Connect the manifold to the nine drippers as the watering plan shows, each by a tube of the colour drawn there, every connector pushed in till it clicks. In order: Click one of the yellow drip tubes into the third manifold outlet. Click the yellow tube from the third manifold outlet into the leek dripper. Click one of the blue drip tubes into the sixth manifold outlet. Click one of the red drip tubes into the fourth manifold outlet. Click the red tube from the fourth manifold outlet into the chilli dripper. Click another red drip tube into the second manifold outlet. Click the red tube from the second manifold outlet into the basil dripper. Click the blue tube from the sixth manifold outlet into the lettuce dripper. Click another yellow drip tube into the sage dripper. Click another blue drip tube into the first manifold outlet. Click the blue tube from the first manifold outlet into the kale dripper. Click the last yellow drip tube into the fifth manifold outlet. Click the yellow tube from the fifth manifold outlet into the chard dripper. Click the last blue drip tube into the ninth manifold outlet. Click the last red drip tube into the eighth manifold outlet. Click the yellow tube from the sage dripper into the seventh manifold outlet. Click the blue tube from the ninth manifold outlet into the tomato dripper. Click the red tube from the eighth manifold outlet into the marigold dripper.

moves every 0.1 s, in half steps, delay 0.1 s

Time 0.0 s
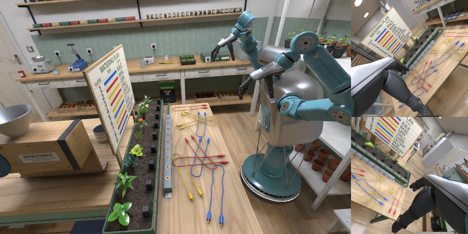C533 R566567506500600500401500515096t515488623i521606624m504606625e620558557 L576579404500600500599500484096t515512623i521394624m504394625e644581372

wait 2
R500502500 L500502500
Re499494504 Le501498496
hold
Re500488508 L500500500e504492493
R498502501e498486512 Le505492491
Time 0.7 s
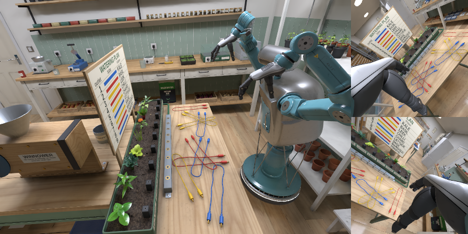C533 R566567506500600500401500515096t515488623i521606624m504606625e620557557 L576579404500600500599500484096t515512623i521394624m504394625e644580372

Re500482513 Le505490489
Re500484513 Le503492490
Re500482513 Le503490489
Re500478513 L498502499e503490489
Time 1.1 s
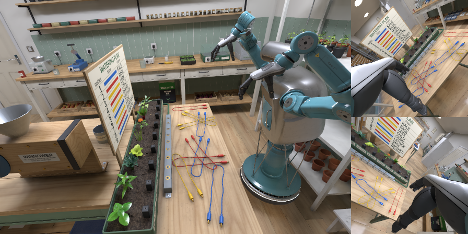C533 R566567506500600500401500515096t515488623i521606624m504606625e620554560 L576579404500600499599500484096t515512623i521394624m504394625e645579370

R500502500e502476513 Le506488487
Re502476513 L500502500e506488487
Re500474513 Le504488487
Re500472513 Le504488487
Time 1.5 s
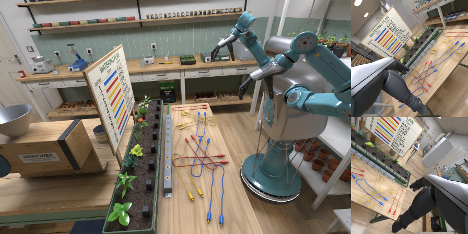C533 R566567506500600500401500515096t515488623i521606624m504606625e620549562 L576579404500600500599500484096t515512623i521394624m504394625e646576367

Re502472513 Le504488487
Re503472511 L500502500e502490488
Re501472511 Le499492489
Re502472509 Le499492489
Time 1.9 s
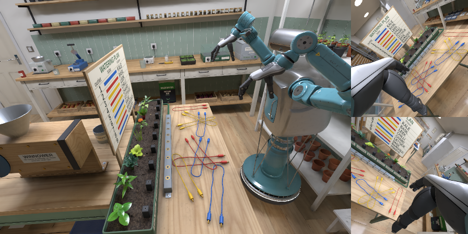C533 R566567506500600500401500515096t515488623i521606624m504606625e621543565 L576579404500600500599500485096t515512623i521394624m504394625e647573365

Re502472509 Le498494491
Re502472509 Le497498491
Re502472507 Le492502491
R500500500e502472507 Le487508494
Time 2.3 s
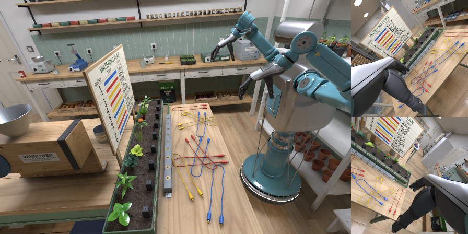C533 R566567506500600500401500515096t515488623i521606624m504606625e621537567 L576579404500600500599500485096t515512623i521394624m504394625e646572362

Re502472507 Le480516496
Re503472505 Le472526502
Re501474504 Le467532507
Re501474504 L502502501e474530511
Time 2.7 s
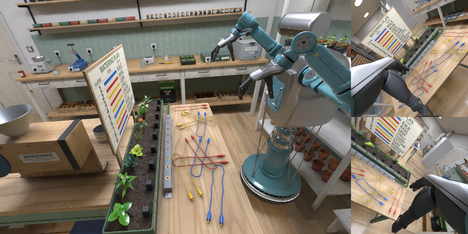C533 R566567506500600500401500515096t515488623i521606624m504606625e622529568 L576579404500600500599500485096t515512623i521394624m504394625e640578362

Re501474504 Le484518512
Re501474502 Le493510510
Re501474502 L500500500e497504510
R500498500e499476502 Le502502509
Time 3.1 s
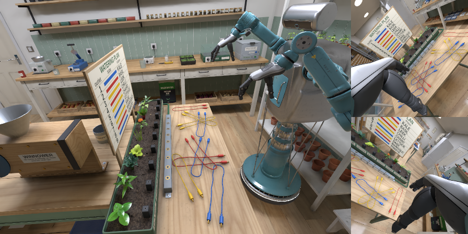C533 R566567506500600500401500515096t515488623i521606624m504606625e622525569 L576579404500600500599500485096t515512623i521394624m504394625e638581364

Re499476502 Le505500510
Re499474502 Le508498509
Re500478500 L500498500e508496509
Re500484500 Le507496506
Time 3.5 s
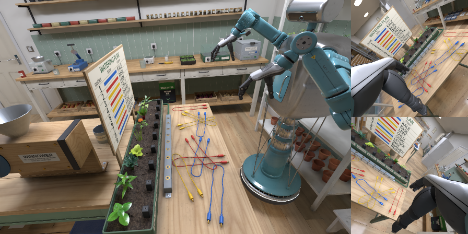C533 R566567506500600500401500515096t515488623i521606624m504606625e622520569 L576579404500600500599500485096t515512623i521394624m504394625e639581366

Re500488500 Le505496504
R500498500
Re500492500 Le503498503
L502498501
